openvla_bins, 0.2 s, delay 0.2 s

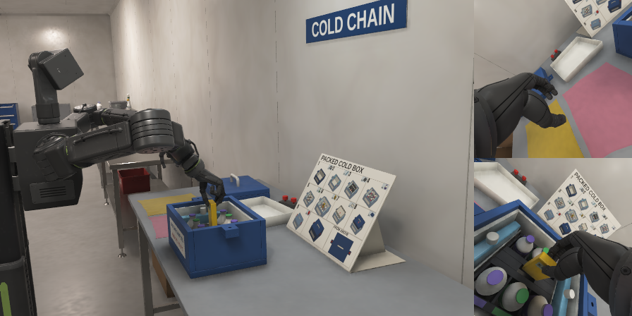R -77 139 1406, 4 98 18, 94 -10 32, 13, tips 14 25 105, 20 51 106, 6 50 105, -9 36 47, -18 35 43. L -261 27 1766, 4 98 18, -94 10 -33, 39, tips 12 -14 105, 20 -65 105, 5 -66 105, -8 -34 55, -18 -33 50. Base. Camera 563, -4 -98 -18

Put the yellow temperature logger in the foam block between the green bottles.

128 132 129 128 128 128 0 128 128 128 128 128 128 128 128 128 128 128 128 128 128 128 128 128 128 128 128 128 123 128 128 128 128 128 128 128 128 128 128 128 128 128 128 128 128 128 128
